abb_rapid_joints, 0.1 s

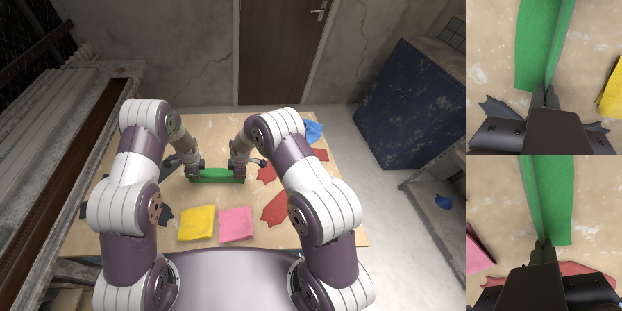R joints -23 39 26 84 -4 26 -63, 476 -24 877, 9 0 -100, 100 0 9, 5. L joints -4 39 21 96 0 19 -85, 479 157 874, 9 -1 -100, -100 -1 -9, 7. Torso joints 736. Base. Head 0 52. Camera 19 1 1605, 62 0 -79, 0 -100 0
T_ROB_R: MoveAbsJ [-22.6,39.5,26.1,83.9,-4.3,25.8,-63.4], vmax, fine, tool0;
T_ROB_R: g_MoveTo 5.0;
T_ROB_L: MoveAbsJ [-4.5,39.2,21.1,95.7,-0.2,18.6,-84.9], vmax, fine, tool0;
T_ROB_L: g_MoveTo 6.9;
Set_torso [736.3];
Set_base [0.0,0.0,0.0];
Set_head [0.0,51.9];

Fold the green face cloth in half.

T_ROB_R: MoveAbsJ [-23.3,39.2,27.8,85.7,-4.6,23.2,-62.4], vmax, fine, tool0;
T_ROB_R: g_MoveTo 0.0;
T_ROB_L: MoveAbsJ [-4.7,38.9,22.8,97.5,0.0,15.9,-84.8], vmax, fine, tool0;
T_ROB_L: g_MoveTo 7.5;
